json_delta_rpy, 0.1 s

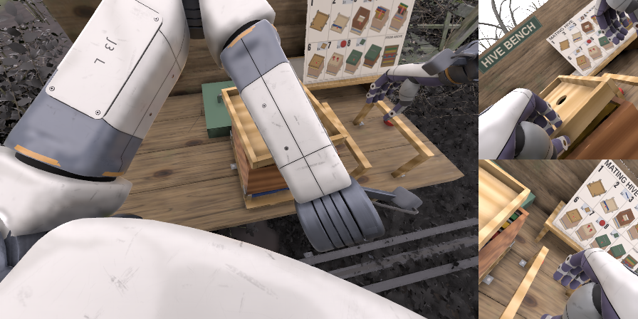R 581 -205 258, 0 0 -100, 87 50 0, 50, tips 15 14 125, 21 79 126, 4 79 125, -12 80 122, -27 82 109. L 391 -33 240, 45 10 -89, -86 -22 -46, 5, tips 17 -39 123, 18 -62 125, 1 -56 124, -11 -52 120, -27 -55 109. Base. Head 19 57. Camera 117 23 571, 52 17 -84, 32 -95 0

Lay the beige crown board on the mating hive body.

{"left": {"position": {"x": -0.1, "y": -0.2, "z": -0.5}, "rotation": {"roll": -0.1, "pitch": 0.1, "yaw": 0.3}, "grip": 0.00}}
